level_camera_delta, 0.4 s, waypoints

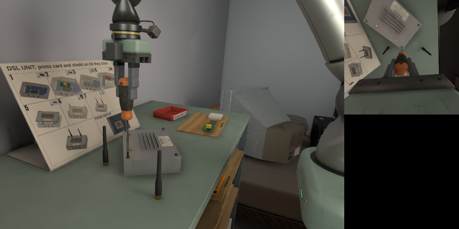R -103 106 539, 0 100 0, 81 0 -58, 31. Base. Camera 322, 1 28 96, 100 -4 0

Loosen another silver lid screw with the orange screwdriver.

R501503500500392500491
